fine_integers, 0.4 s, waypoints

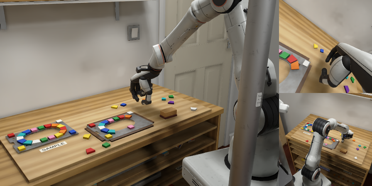R 660 142 46, -1 0 -100, 97 24 -1, 16, tips 24 40 154, 24 93 156, 9 62 105, -14 57 94, -30 55 85. Base. Camera -536 608 550, 88 -34 -33, -36 -93 -1
65964,14208,4594,-19352,-24638,183,1569,2436,4046,15432,2425,9303,15639,868,6188,10527,-1366,5711,9357,-3033,5507,8455,0,0,0

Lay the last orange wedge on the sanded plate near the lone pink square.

75099,8339,3949,-19834,-24388,110,1555,2441,3999,15484,2419,9256,15625,831,6179,10476,-1373,5701,9294,-3010,5509,8470,-22,0,0
